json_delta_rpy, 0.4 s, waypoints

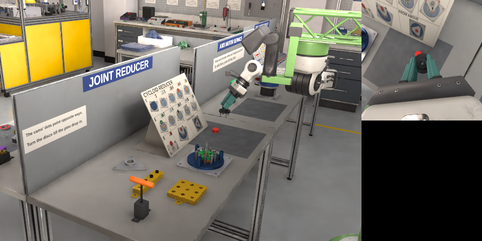R 666 -302 986, 50 27 -82, 47 -88 0, 27. Base. Camera 364 1418 1570, 27 -89 -36, -95 -31 4

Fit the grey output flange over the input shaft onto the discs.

{"arm": {"position": {"x": -19.3, "y": 79.7, "z": 15.0}, "rotation": {"roll": 0.4, "pitch": 0.0, "yaw": 26.6}, "grip": 0.00}, "base": {"forward": 0.1, "left": 0.0, "turn_left": 0.0}}
